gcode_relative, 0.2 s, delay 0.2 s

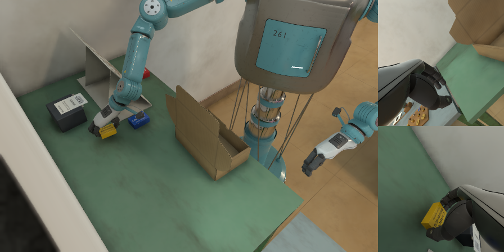R 496 -578 50, -19 -25 -95, 80 -60 0, 55, tips 16 11 124, 21 80 125, 4 81 125. L 482 155 153, 21 -16 -96, -77 59 -26, 28, tips 15 -26 124, 21 -68 125, 4 -69 125. Base. Camera 1050 -51 849, -64 -22 -74, -34 94 2

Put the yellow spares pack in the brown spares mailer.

T1 G91 G1 X0.0 Y0.0 Z0.0 A0.0 B0.0 C0.0 S40.3
T2 G91 G1 X0.0 Y0.0 Z0.0 A0.0 B0.0 C0.0 S28.2
